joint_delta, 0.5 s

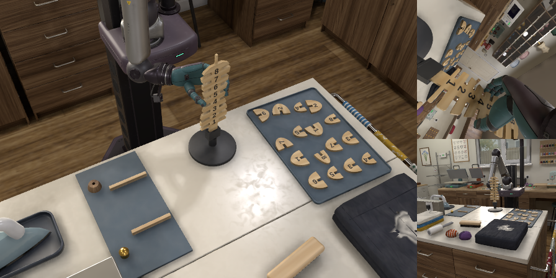R joints 23 27 -2 135 -71 -85 -72, 493 29 1096, 99 14 1, -14 99 1, 63, tips 15 3 125, 22 81 126, 3 80 125, -12 87 122, -28 78 109. Torso joints 713. Base. Camera 1264 -444 1950, -57 33 -75, 49 87 1

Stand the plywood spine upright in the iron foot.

R500499499500499502502533t502470489i499542486m501540489r499526493l499522494 B500500500
